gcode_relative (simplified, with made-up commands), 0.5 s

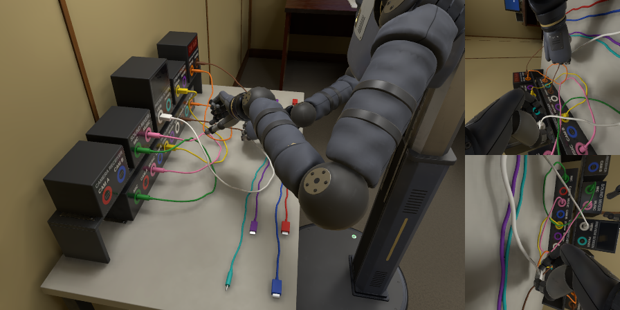R 385 -84 39, 41 -65 -63, 85 53 0, 7, tips 15 31 124, 17 61 125, 7 45 63, -10 43 56, -22 42 51. L 465 92 179, 75 -1 -66, 0 100 -1, 18, tips 15 -24 124, 16 -70 126, 6 -44 74, -10 -40 66, -21 -39 59. Base. Camera 266 829 673, 15 -78 -61, -98 -18 0

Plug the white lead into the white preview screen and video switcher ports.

T1 G91 G1 X14.7 Y-2.8 Z45.1 A0.0 B0.0 C9.9 S0.0
T1 M100 (thumb) 1.3 -0.3 -0.1
